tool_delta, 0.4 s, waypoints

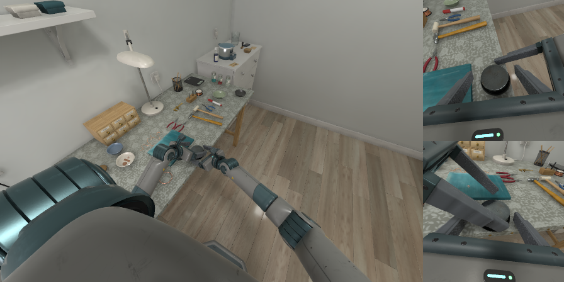R -81 712 527, -63 44 64, 71 0 71, 108. L -87 683 535, 43 66 62, 82 1 -58, 110. Camera 733, 0 76 66, 100 0 0

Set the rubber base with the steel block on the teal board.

R478501406500496501509 L495501505
